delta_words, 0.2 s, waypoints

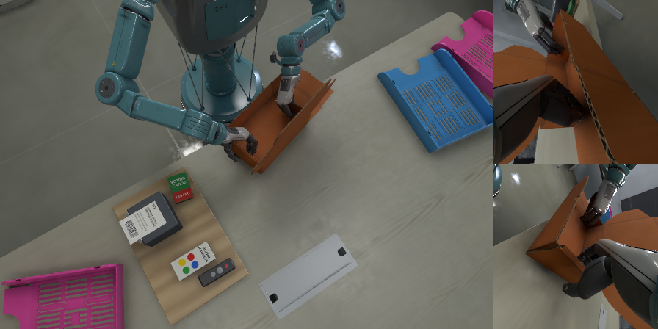R -14 944 369, 19 90 -39, 85 5 53, 34, tips 15 23 124, 21 72 125, 3 72 125. L 159 976 540, 40 89 -24, 42 6 90, 0, tips 13 -39 124, 19 -50 125, 3 -53 125. Base. Camera 1744, 0 94 33, 100 0 0

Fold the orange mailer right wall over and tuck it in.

R down 1 near 1 tipaway 0 close 1t500500500i500500500m500497499 L right 1 down 2 tipaway 0t506470486i500517491m502511494
